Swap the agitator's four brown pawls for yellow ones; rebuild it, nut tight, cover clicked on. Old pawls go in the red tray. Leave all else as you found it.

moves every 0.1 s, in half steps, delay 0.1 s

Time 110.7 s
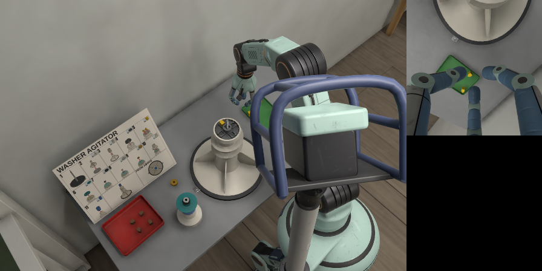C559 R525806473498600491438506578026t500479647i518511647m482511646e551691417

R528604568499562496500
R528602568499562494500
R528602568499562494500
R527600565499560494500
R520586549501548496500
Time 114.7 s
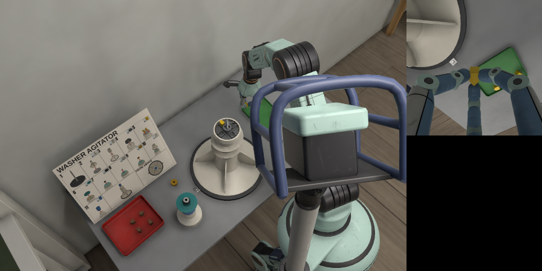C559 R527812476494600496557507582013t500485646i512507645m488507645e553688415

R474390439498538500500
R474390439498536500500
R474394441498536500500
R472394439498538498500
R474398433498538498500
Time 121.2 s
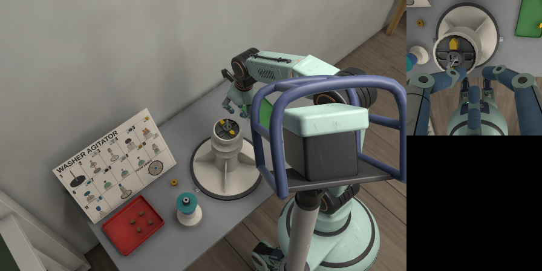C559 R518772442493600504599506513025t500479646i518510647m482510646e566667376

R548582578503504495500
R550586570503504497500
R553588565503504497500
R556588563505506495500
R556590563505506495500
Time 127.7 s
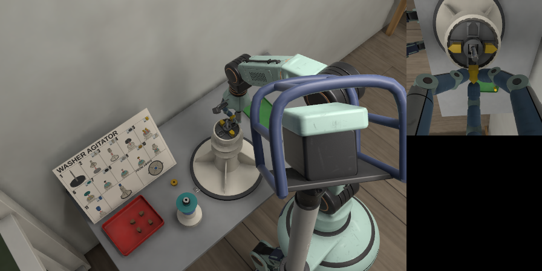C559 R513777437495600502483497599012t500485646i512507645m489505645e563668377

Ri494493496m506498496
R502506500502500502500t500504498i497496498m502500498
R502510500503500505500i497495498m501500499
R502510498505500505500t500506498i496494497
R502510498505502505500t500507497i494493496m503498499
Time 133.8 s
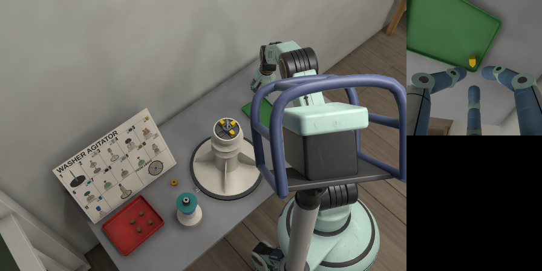C559 R550846515495600506449492586025t500479647i518510647m482510647e561725444

R507552514
R501538504
R500518502
hold
hold
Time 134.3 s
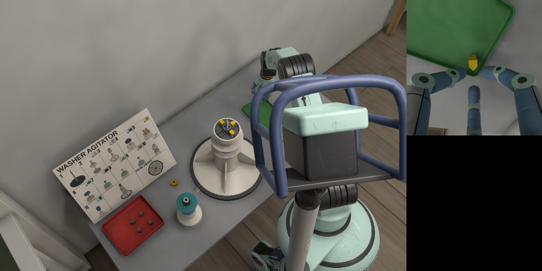C559 R551852516495600507449491586025t500479647i518510647m482510647e561731446

R497514497497498493500
R495526497494498489500
R496530499496498489500
R498524500497498493500
R500522500
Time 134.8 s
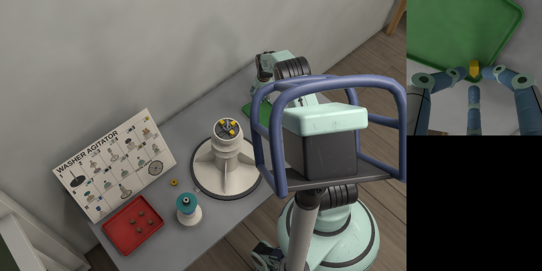C559 R550858515502600504447498585025t500479647i518510647m482510647e559738447

R500516502t500501500i499499500m501500500
R500512500t500504499i494497498m505497498
R500506500t500505500i496498500m504498500
Ri496498500m504498500
Rt500503501i498499501
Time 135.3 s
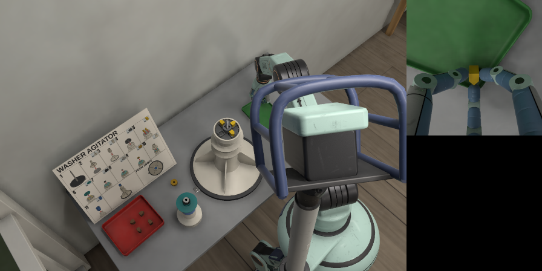C559 R550860515502600504447498585016t500484647i514508647m486508646e559740448

Rt500502498i497498498m503498498
Rt500505497i493496496m507496496
Rt500506496i492495494m508496495
Rt500507497i491495495m508496496
Rt500507497
Ri492495496
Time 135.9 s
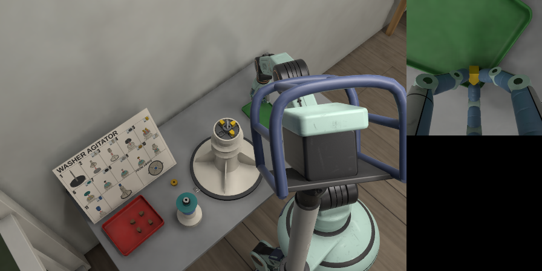C559 R550861515502600504447498585013t500485645i512508645m488507645e559740448

Rt500507497i492494496m508495496
Ri491494496
R498496500
R498478500t500508497i490494495m509495496
R497456495500498500500i490493495
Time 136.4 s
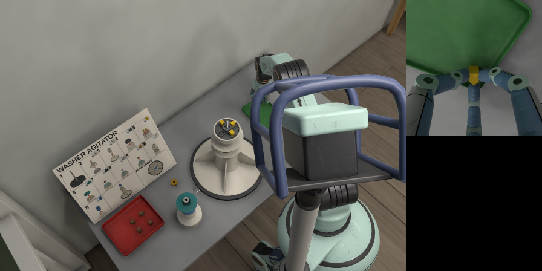C559 R550860515502600504447498585013t500485646i512507646m488507645e558738447

R489434475500478498500i490493494
R479420455500458498500t500509496
R470410440500444500500i489492493m510495494
R467410434498436500500m510494494
R466410429498434498500t500509495
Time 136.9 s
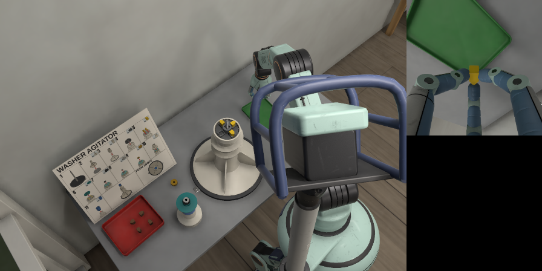C559 R545839505500600506422497563012t500485646i512507645m488507645e556714437

R464408429498432498500
R464406429497432497500
R464408429497434497500
R464408429498434500500
R464406429498432500500
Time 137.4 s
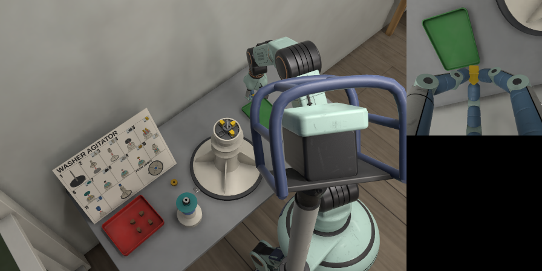C559 R534811484498600505400498498012t500485646i512507645m488506645e554691418

R464408429497432497500
R464410431497434497500
R464408431498434500500
R464406429498432500500
R464408429498432498500
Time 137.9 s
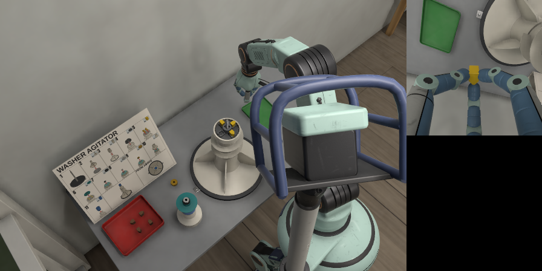C559 R524786465497600503421499439012t500485646i512507645m488506645e557675396

R462412428497432497500
R457418425496432499500
R452428420498430500500i490492493m510495495
R443446412498430498500
R440468409497432497500
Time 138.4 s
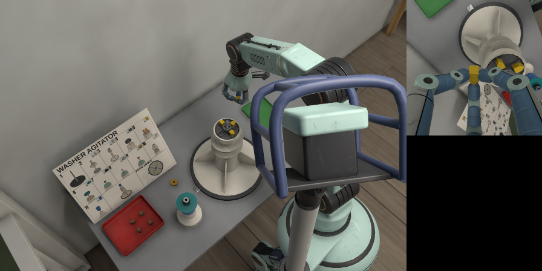C559 R511765443497600501475500403012t500485646i512507645m488506645e562668379

R444494418496436499500
R455516435498446500500
R469536456498468500500
R481550473
R490554488498498502500
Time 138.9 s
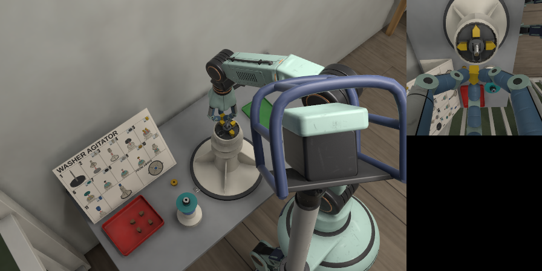C559 R501769428499600499513499401012t500485646i512507645m488507645e560668377

R497546495
R500526500
hold
R500500500
hold
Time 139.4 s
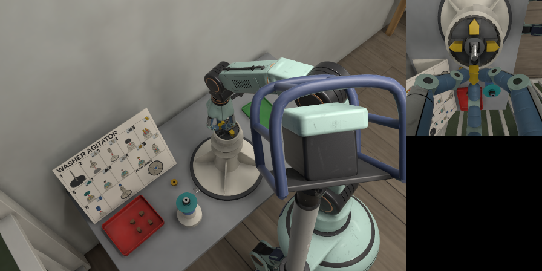C559 R500777427498600498514498401012t500485646i512507645m488507645e558669378

hold
R500504502496500499500
R500510502492498500500
R500512502490496500500t500510496i489491494m509495496
R502512502488496499500
R502512502488498499500
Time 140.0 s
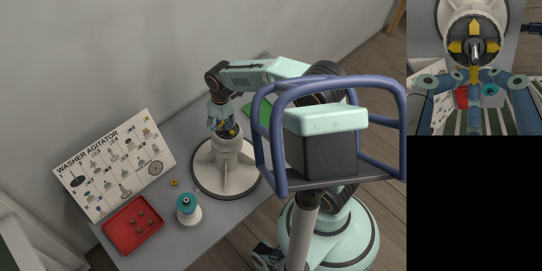C559 R500779427498600492515492402012t500485646i512507645m488507645e556671382

R499512504488498499500
R500510502488498499500
R502512502490498500500
R502512502490498500500
R500512502490498500500
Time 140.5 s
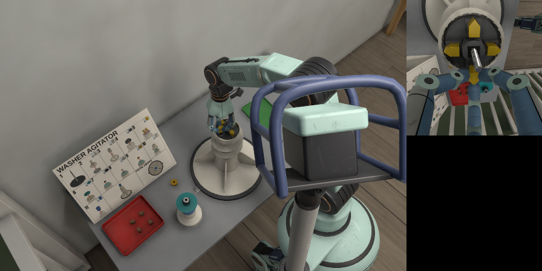C559 R500782427499598481517481403012t500485646i512507646m488507646e552673387

R500510500
R500510500
R500508500
R500508500
R500506500
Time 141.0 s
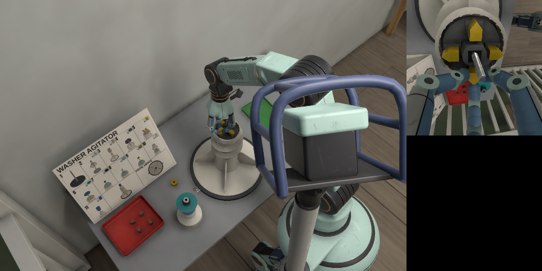C559 R500785427499597477518478404012t500485646i512507646m488507646e551675389

R500504502
R499502504
R499502504
hold
R500502502
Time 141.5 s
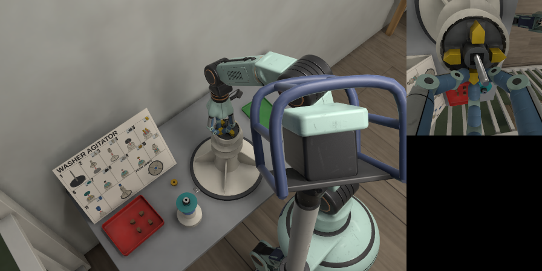C559 R500786428499597477518478404012t500485646i512507646m488507646e550675389

hold
R500502500502500500500
R500504498506500501500
R501506496510500500500t500510495i489491493m508494495
R501506494514500501500
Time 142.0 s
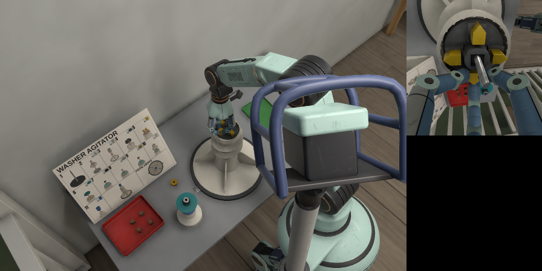C559 R500787428499598481518482403012t500485646i512507646m488507646e551674388

R501506494516500501500
R499504494514498501500
R499504496512498501500
hold
hold
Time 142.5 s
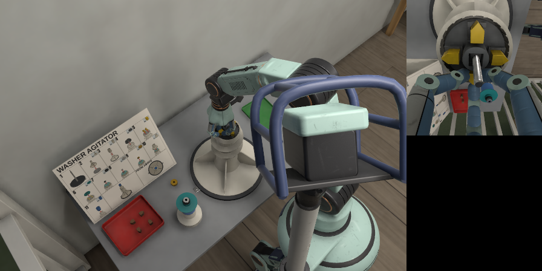C559 R500788427498600493519493402012t500485646i512507646m488506646e553672384

Rt500508496i491492494m507495496
Rt500504499i496496498m503498499
Rt500499500i501500500m499500500
Rt500497500i502501500m498501500
Rt500496500i503502500m497502500
Rm497502500
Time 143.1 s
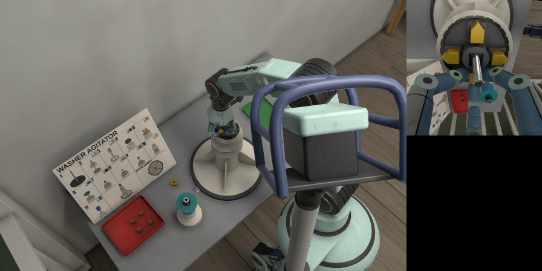C559 R500788427498600493519493402017t500482646i514508646m486507646e553672384

Ri502501500
Ri502501500m498501500
R500498498t500499500m498501500
R500482498i502501500
R499460496500502500500t500496500i504502501m496503501
R486452472500520498500t500484500i514508501m486508501
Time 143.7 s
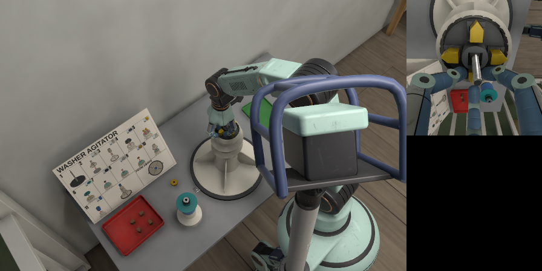C559 R500784426498600493518493402025t500479646i518510646m482510646e555671382

R468458442500540498500t500473500i523513500m477514500
R451478416498558498500t500473500i524514500m476514500
R443500404498570498500
R442532408498574498500i509505500
R447560417498574498500
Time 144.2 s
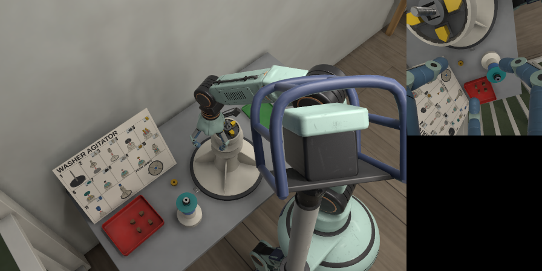C559 R489779407498600495470494405084t500449647i543525647m457525647e554670376

R449578425500572498500
R450586430500570498500
R452590430500570498500
R451588432500570498500
R455584435502566498500
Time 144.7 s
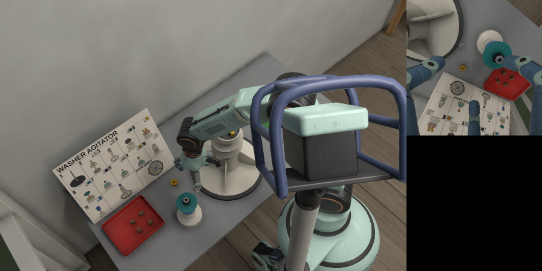C559 R475801387499600498417498444088t500448647i545526647m455526647e534678375

R461578444502558498500
R473566463500538500500
R487552483500516502500t500498500i502501500m498501500
R497530493
R500512498
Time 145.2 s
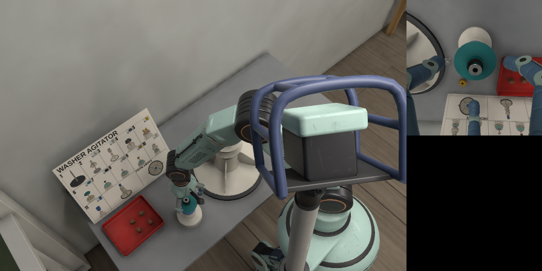C559 R468819377500600500402501478090t500447647i546526647m454526647e521687373

hold
hold
hold
R500518500
R500536500
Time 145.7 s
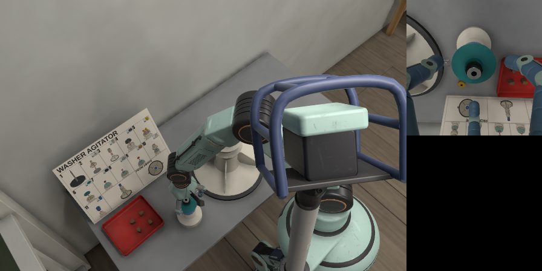C559 R468821377500600500402500478091t500446647i547527647m454527647e520688373

R500542500
R500534500500502500500
R500528500
R500520500t500501500m501500500
R500514500t500504500i495497500m505497500
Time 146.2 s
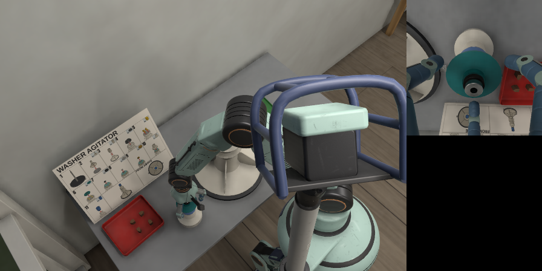C559 R468830377500600500402500479091t500446647i547527647m454527647e515693374

R500508500t500505500i496498500m504498500
Rt500501500i499499500m501499500
R500500500t500505500i494497500m506497500
Ri496498500m504498500
Rt500505500i496498500m504498500
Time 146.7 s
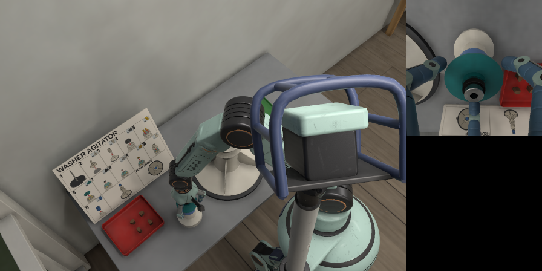C559 R468831377500600500402500479078t500453647i541523647m460523647e514693374

Rt500501500m501499500
Rt500504499i494497499m506496499
Rt500507499i490494498m510494498
Rt500509499i488493498m512493498
hold
Ri490494498
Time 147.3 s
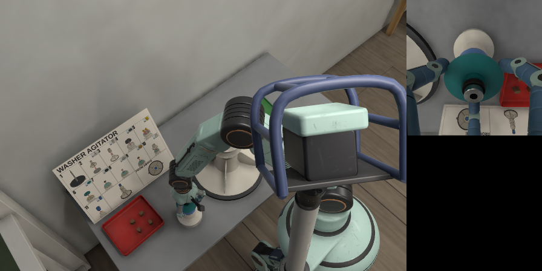C559 R468831377500600500402500479073t500455646i538522646m461522646e514693374

hold
Rt500510499i489494498m512493498
Rt500506499i495497500m506496499
Rt500502500i499500500m502499500
Rt500498500i503502500m499501500
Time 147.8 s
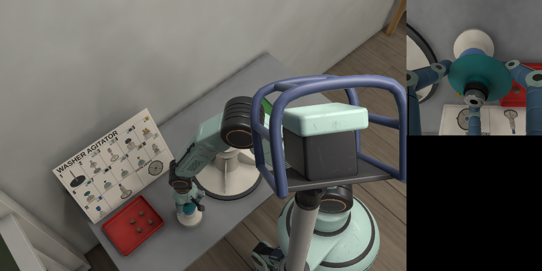C559 R468831377500600500402500479060t500460646i531518645m467520646e514693374

R500498500t500496500i504502500m497501500
R500496500t500494500i505503500m495502500
Rt500490500i510506501m490505500
Rt500492500i509505501
Rt500496500i507504501m494503500
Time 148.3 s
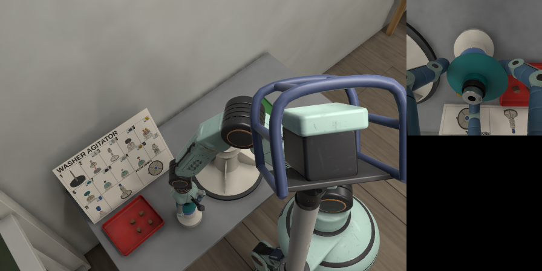C559 R468830377500600500402500479081t500449646i541524646m458525646e514693374

hold
Rt500502500i501500500m500499500
R502500502
R503500503t500505500i496497500m505497500
R503500503t500505500
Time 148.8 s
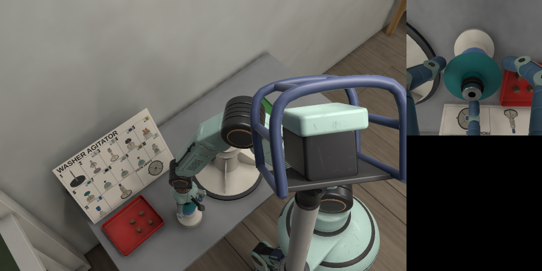C559 R468830377500600500402500479083t500451646i543524646m457524646e514693374

Rt500505500i495498500m505498500
Rt500501500i498499500m502499500
Rt500505499i494497499m506497499
Rt500508499i490494498m510494498
Rt500509499i488493498m512493498
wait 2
R502478502
R507456508
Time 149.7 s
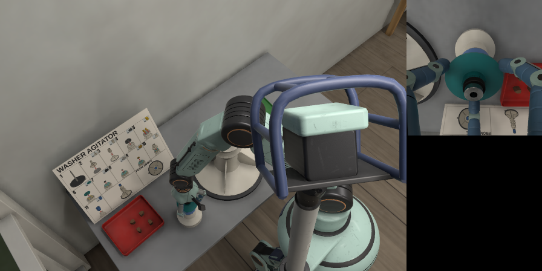C559 R468830377500600500402500479073t500455646i538522646m462522646e516692374

R518438522
R530426541
R538416553
R541412558
R540408560
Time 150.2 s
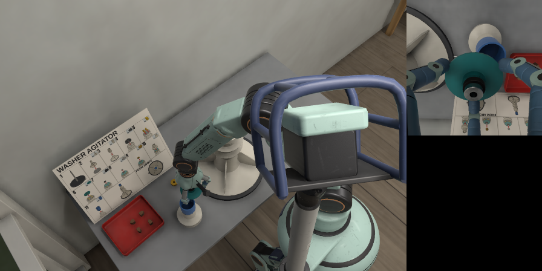C559 R475810387499600500402499479072t500455646i538522646m462522646e533679376

R543410558
R543410558
R540410560
R540410560
R542410560
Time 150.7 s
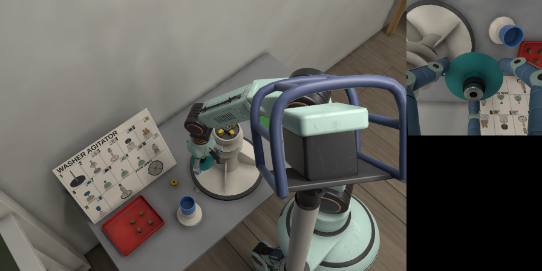C559 R487785403499600499402499479072t500455646i538522646m462522646e554670375

R543418565
R548428572
R553458577
R554488581
R546508569
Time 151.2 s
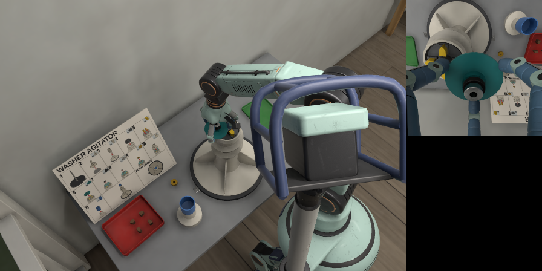C559 R502767424499600499402499478072t500455646i538522646m462522646e563667374

R534516550
R520522529
R507524514502500498500
R501516504
hold
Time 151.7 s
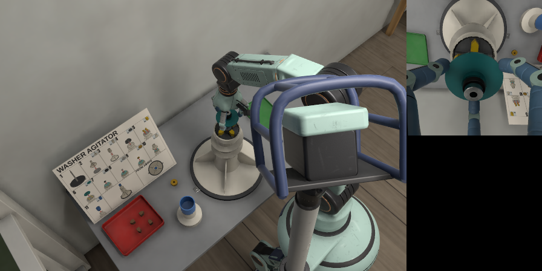C559 R507772432500600500402500478072t500455646i538522646m462522646e561668377

hold
R500500500
R500506500
R500510500
R500510500
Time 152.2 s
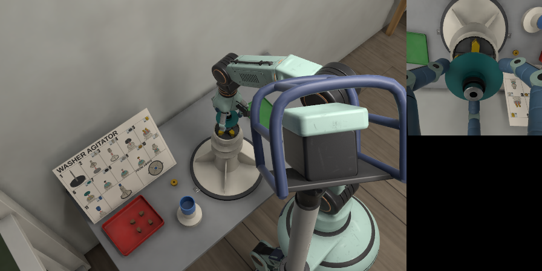C559 R507773432500600500402500478072t500455646i538522646m462522646e561668377

R500508500
R500508500
R500506500
R500506500
R500508500
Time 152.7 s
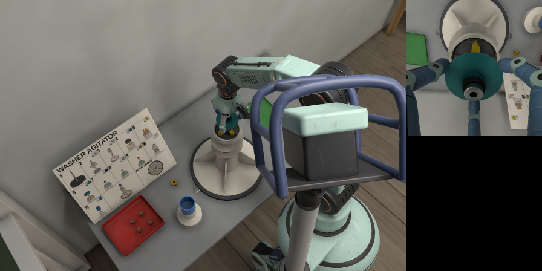C559 R507775432500600500402500478072t500455646i538522646m462522646e560669378

R500508500
R500510500
R500510500
R500510500i490493499m510493499
R500510500
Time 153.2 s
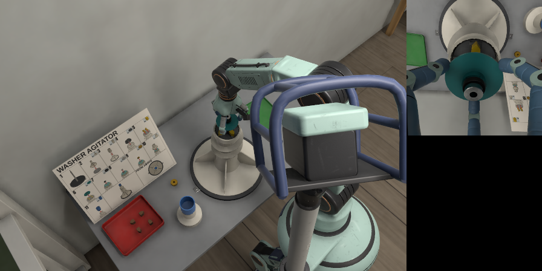C559 R507778432500600500402500478072t500455646i538522646m462522646e559669379

R500512500
R500510500
R500510500
R500510500
R500512500
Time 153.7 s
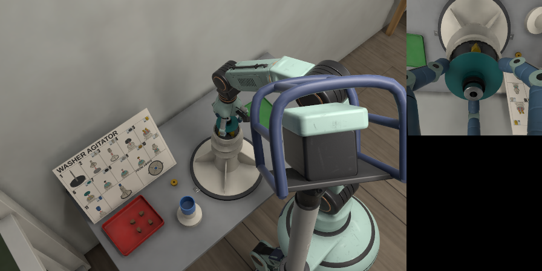C559 R507781432500600500402500478072t500455646i539521647m462521647e558670380

R500512500
R500510500
R500510500
R500512500
R500512500
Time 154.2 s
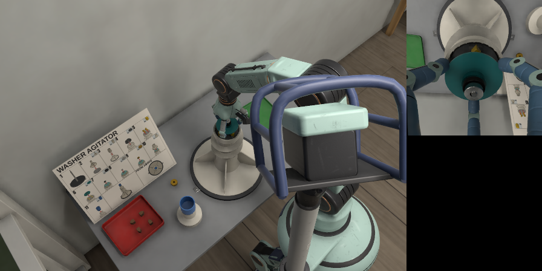C559 R507784432500600500402500478072t500455646i539521647m462521647e557670382

R500510500
R500506500
hold
R500502498
hold
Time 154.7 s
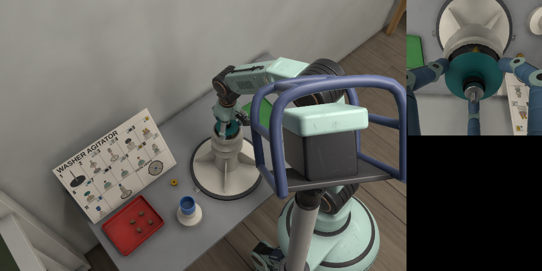C559 R507786432500600500402500478072t500455646i539521647m462521647e556671382

hold
Ri490494498m510494498
Rt500504499i495497499m505497499
Rt500499500i501500500m499500500
Rt500498500i502501500m498501500
Rt500496500i504502500m496502500
Rt500491500i508505500m492505500
